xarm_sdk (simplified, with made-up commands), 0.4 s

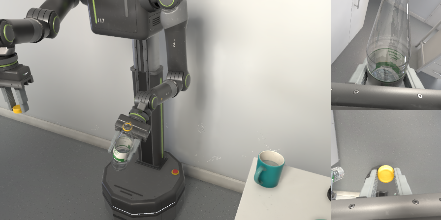R 676 27 288, 0 -1 -100, 19 -98 1, 30. L 554 272 111, 89 3 -46, 19 -93 31, 55. Camera 1107 704 673, -77 -38 -51, -43 90 -1
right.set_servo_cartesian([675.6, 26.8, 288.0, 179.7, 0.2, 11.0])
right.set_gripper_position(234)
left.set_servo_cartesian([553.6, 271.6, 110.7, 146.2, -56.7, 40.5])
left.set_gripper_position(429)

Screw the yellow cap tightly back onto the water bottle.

right.set_servo_cartesian([675.6, 26.8, 288.1, 179.7, 0.2, 11.0])
right.set_gripper_position(2)
left.set_servo_cartesian([605.1, 178.3, 114.1, 150.6, -63.9, 21.7])
left.set_gripper_position(392)
